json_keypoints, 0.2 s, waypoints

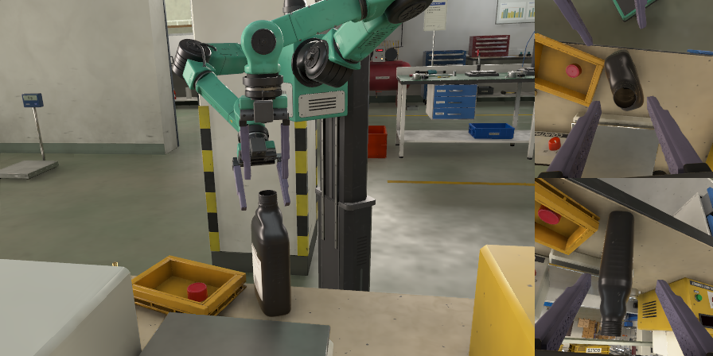R 299 309 174, 17 69 -70, -97 24 0, 80. L 334 400 267, 1 -1 -100, -90 44 -1, 56. Camera 664 1132 503, -39 -87 -29, -90 42 -4
{"right": {"points": [278.1, 226.4, 258.8, 347.5, 296.7, 174.3, 250.5, 321.1, 174.1]}, "left": {"points": [333.6, 400.5, 387.3, 300.0, 416.6, 267.0, 368.5, 383.0, 267.6]}}

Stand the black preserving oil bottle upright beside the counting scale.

{"right": {"points": [278.2, 227.0, 258.3, 347.7, 297.3, 173.9, 250.8, 321.8, 173.7]}, "left": {"points": [334.5, 401.5, 387.0, 300.1, 418.0, 267.0, 368.7, 384.4, 267.0]}}
